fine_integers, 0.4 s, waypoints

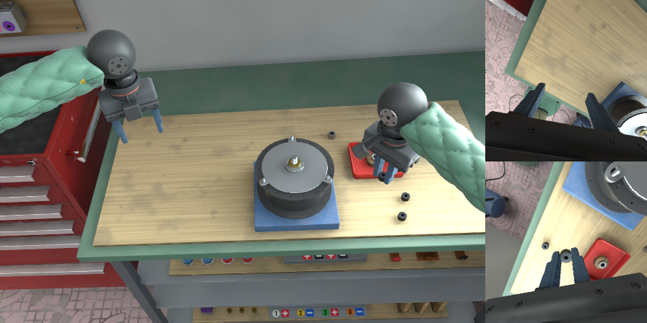R 615 -524 141, 0 0 -100, 82 57 0, 19. L 740 -4 250, 0 0 -100, 23 -97 0, 70. Camera 57 -214 930, 63 0 -77, -10 -99 -8
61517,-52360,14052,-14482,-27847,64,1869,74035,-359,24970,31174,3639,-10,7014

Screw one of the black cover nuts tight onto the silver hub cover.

62244,-44617,18587,-6985,-30572,63,0,74076,-368,24904,31167,3635,-15,7014
